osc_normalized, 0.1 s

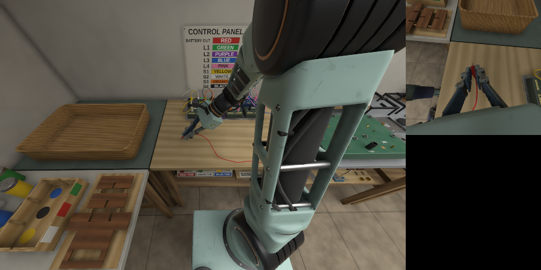R 397 204 99, 0 65 -76, 94 26 22, 12. Base. Camera -3 134 565, 65 0 -76, -1 -100 0

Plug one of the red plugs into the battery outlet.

[0.093, -0.069, 0.041, -0.066, -0.057, 0.069, 1.00, 0.000, 0.000, 0.000]
